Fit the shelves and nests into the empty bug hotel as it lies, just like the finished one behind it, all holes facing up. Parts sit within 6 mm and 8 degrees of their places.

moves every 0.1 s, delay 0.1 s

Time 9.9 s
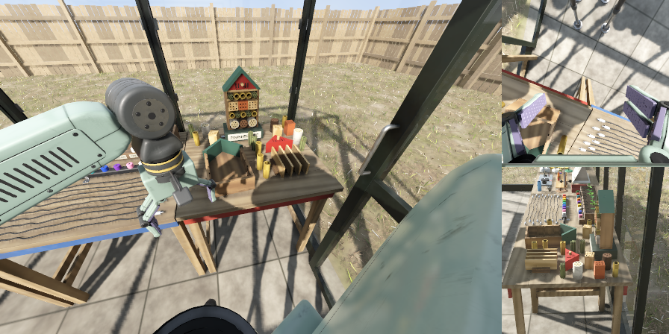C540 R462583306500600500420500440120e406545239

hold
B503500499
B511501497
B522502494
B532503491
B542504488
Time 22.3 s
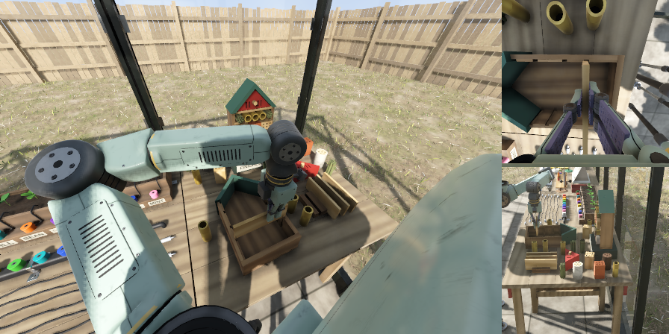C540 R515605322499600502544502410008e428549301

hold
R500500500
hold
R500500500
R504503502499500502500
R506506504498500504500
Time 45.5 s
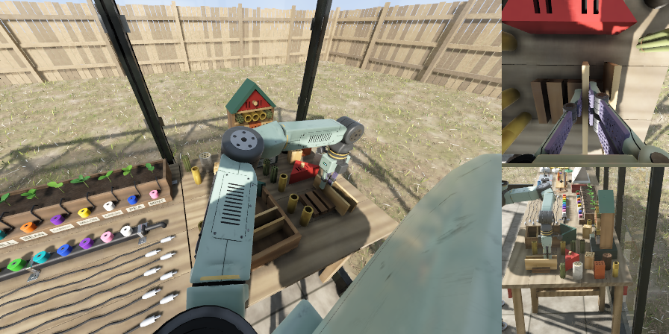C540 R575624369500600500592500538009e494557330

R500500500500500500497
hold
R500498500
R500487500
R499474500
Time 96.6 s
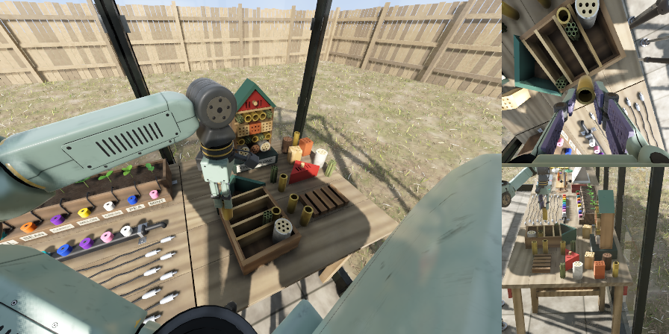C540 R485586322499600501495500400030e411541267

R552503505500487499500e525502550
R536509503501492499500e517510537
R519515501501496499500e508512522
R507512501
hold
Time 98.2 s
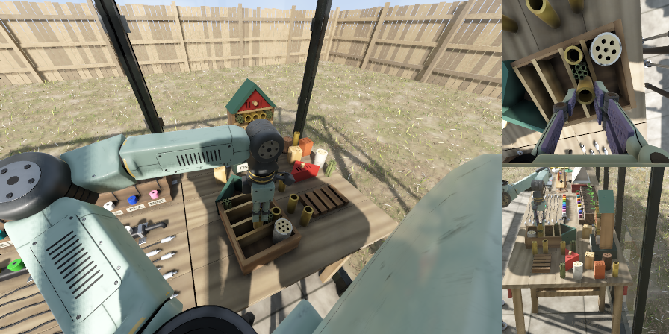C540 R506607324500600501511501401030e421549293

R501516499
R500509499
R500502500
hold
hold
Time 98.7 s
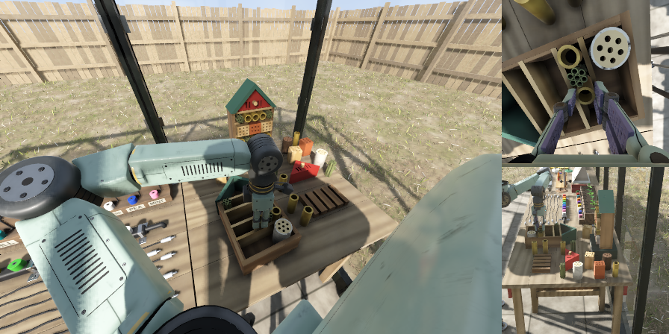C540 R506614323500600501511501401030e421552294

R500500500499500500510
R500500500499500500504
R500500500500500500500
hold
R501493501
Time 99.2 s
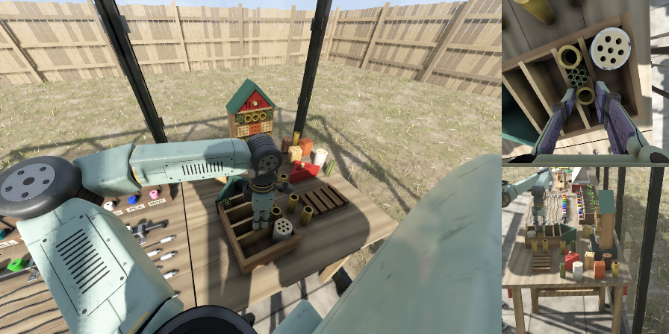C540 R506614323500600500511500401035e421552294

R501482504
R504477515500498500500
R510481531500495500500
R514488545500493500513
R516495554500491500500
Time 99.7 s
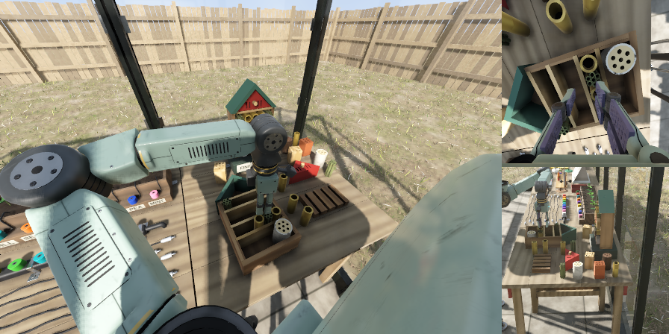C540 R509605333500600500516500401035e424548297

R517499556500490500500
R517501557501489500500
R517501559501488500500
R517500558501489500500
R517500556501490500500
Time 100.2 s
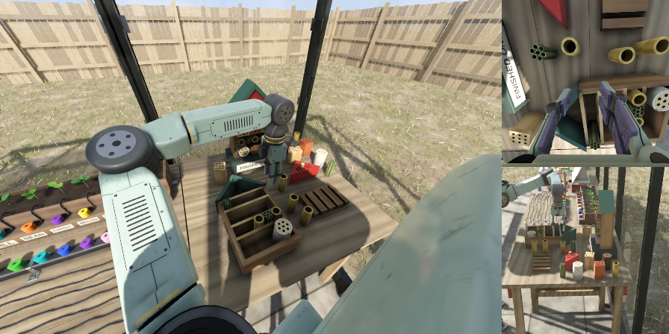C540 R518605364500600499535499406048e442548312

R517501557501491500500
R514505547502493500500
R509511532502495500500
R505511517
R501507506
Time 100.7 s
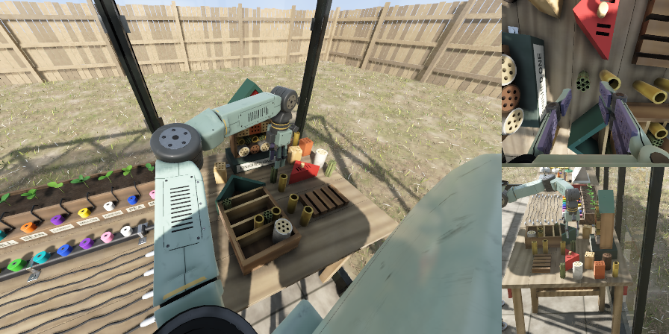C540 R525607387500600499547499412048e461552324

R500502501
hold
hold
R500509500
R500517500
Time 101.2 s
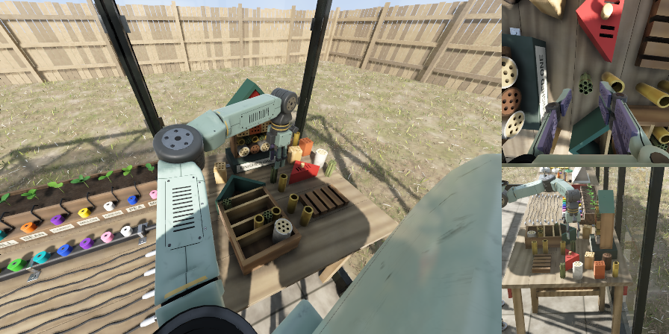C540 R525608388500600500547500412048e462553324

R500519500
R501516500500500500480
R501511500
R500505500
hold
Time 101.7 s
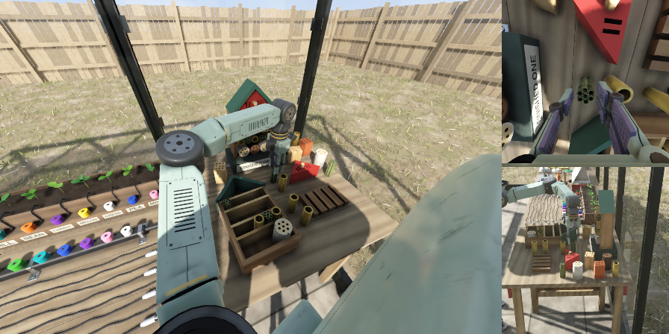C540 R525617388500600500547500412037e461557325

hold
hold
R500486500
R500471500500500500495
R500460499
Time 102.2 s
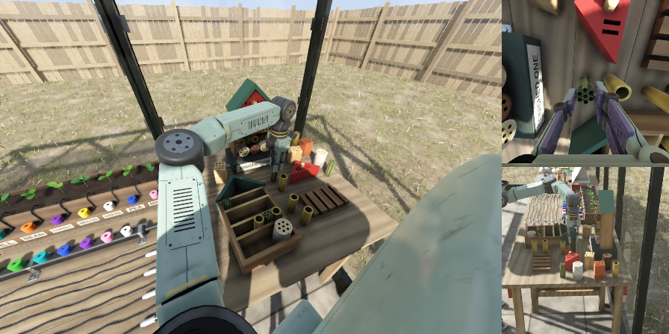C540 R525613388500600500547500412031e461556325

R500457498
R498457494
R495459486500501500500
R488467471
R481479456499502500500
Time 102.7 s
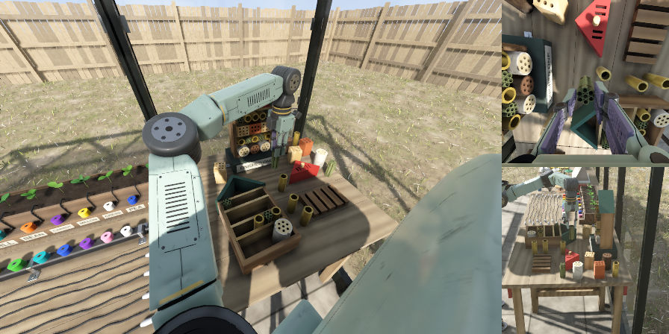C540 R524590384500600501547501412030e461545321

R477489446499503500500
R476497441499503500500e454505476
R476501440499503500500e455513476
R475501440499503500500e458507471
R475500439498504500500
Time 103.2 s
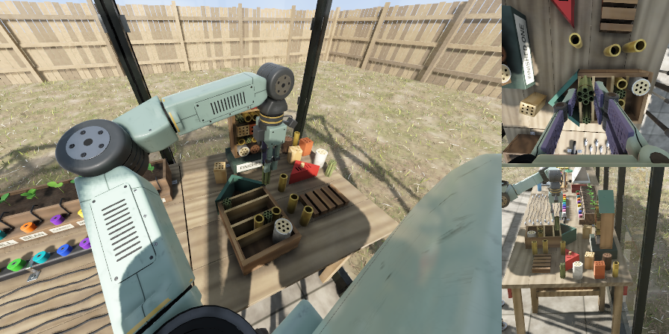C540 R512586353500600502542502409030e439543307

R475501440498504500500
R476502443
R479503448499502501500
R485509462
R492515480
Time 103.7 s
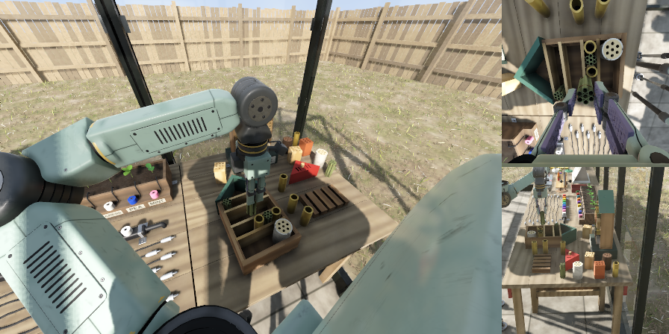C540 R499587323499600502537502407030e420544288

R497512492
hold
hold
hold
R500507501
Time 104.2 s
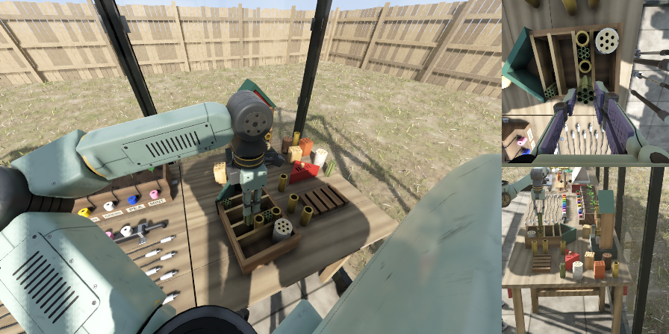C540 R498591320499600501537501407030e417547285

R500515500
R500519500
R500520501
R501523500
R501526500
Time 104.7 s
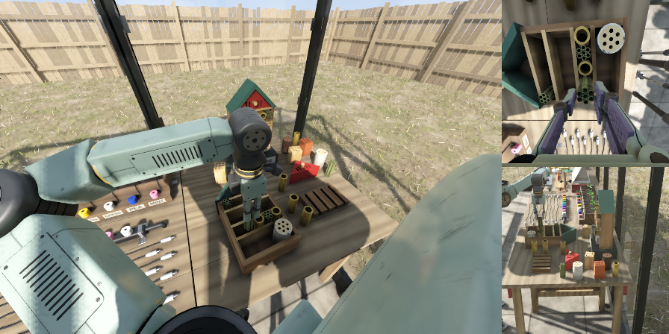C540 R498600320499600501537501407030e416550285

R501527500
R502525501
R501521501
R500516500
R500508500
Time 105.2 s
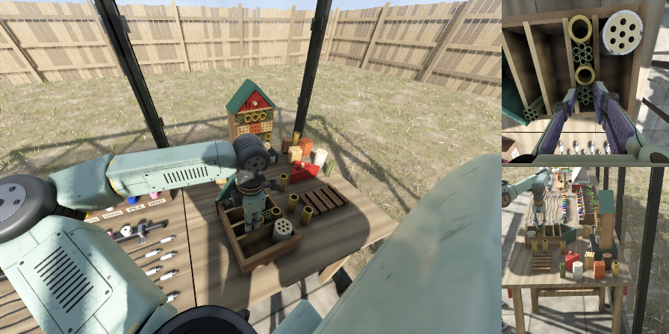C540 R499613320499600501537501407030e415555287

hold
hold
R500500500500500500510
R500500500500500500504
hold
hold
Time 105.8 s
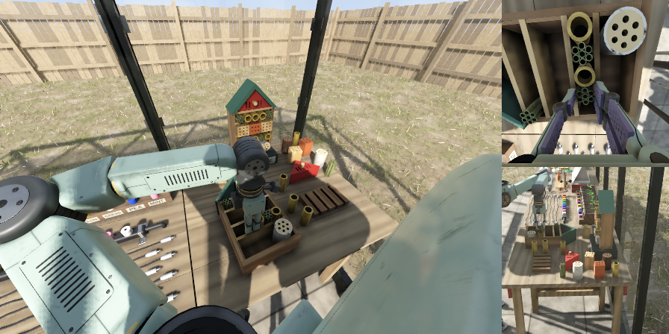C540 R499614320499600501537501407034e415556287

R502494500
R504483501e502497503
R514478504500499500500e511491512
R529481508499498500500e523484525
R543487512499496500513
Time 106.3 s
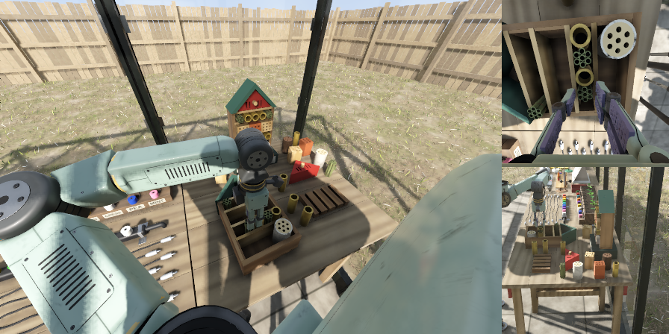C540 R501608321499600501537501407035e417554290

R550494514500494499500
R554498515500494499500e546498543
R556500515500494499500e549506543
R555501515500494500500e550504537
R554500515501494500500e550496528
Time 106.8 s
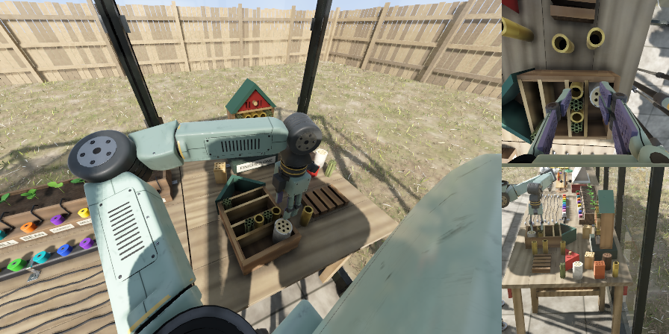C540 R528605328500600499546500411048e440549311

R544504512501496499500e540497519
R528511507501498499500e525503512
R514512504
R505506502
hold
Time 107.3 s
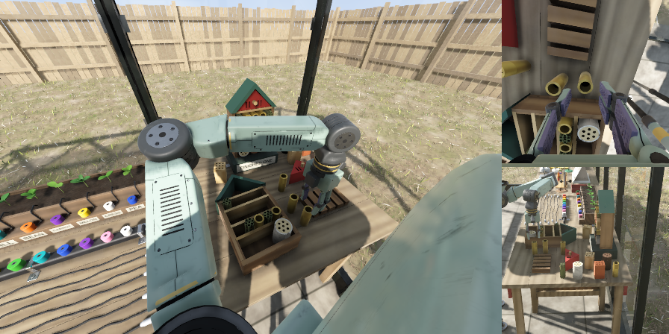C540 R548608334499600500551500414048e459549322

hold
hold
R499510500500499500500
R499519500
R499522500
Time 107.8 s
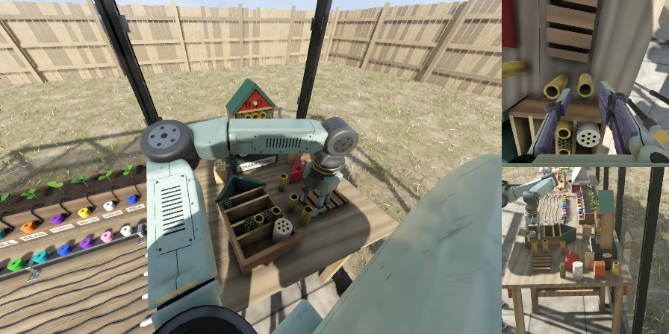C540 R548611334500600500552500415048e459550322

R500519499500500500480
R500511500
R500505500
hold
hold
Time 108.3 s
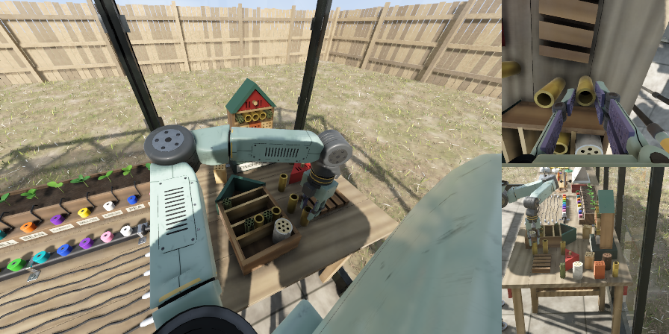C540 R548618334500600500552500415031e459553323

hold
R500486500
R500471500500500500495
R498462500
R494457501
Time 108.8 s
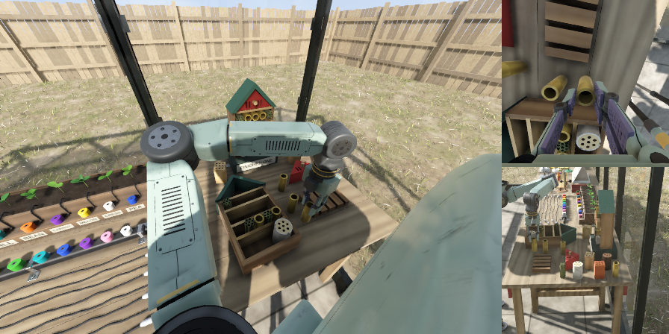C540 R548610334500600500552500415030e458550322

R487458502
R479461504
R464469506
R450476509
R440487510
